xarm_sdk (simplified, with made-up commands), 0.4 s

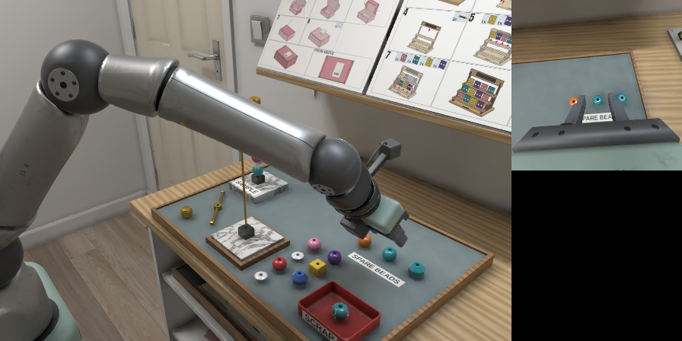R 587 -411 83, 64 -1 -77, -1 -100 0, 42. Camera 30 -779 525, 54 71 -44, 78 -62 -4
arm.set_servo_cartesian([587.3, -410.6, 83.3, 179.8, -39.8, -0.4])
arm.set_gripper_position(322)

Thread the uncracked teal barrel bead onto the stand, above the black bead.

arm.set_servo_cartesian([588.2, -411.0, 77.4, 179.9, -40.0, -0.4])
